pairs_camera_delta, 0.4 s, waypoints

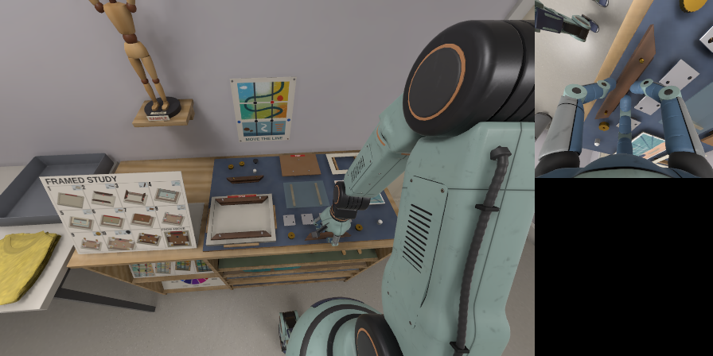R 217 198 715, 0 61 79, -9 -79 60, 21, tips 0 -21 147, 13 11 144, -13 11 145. Base. Camera 737, 0 -61 -80

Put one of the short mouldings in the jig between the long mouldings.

position x=-59 y=-39 z=-15 rotation rx=-0.3 ry=-14.8 rz=-19.4 grip=-15 thumb thumb_x=+0 thumb_y=+7 thumb_z=-3 index index_x=-1 index_y=-3 index_z=-1 middle middle_x=+1 middle_y=-4 middle_z=-1 | base forward=+0 left=+0 turn_left=+0.0
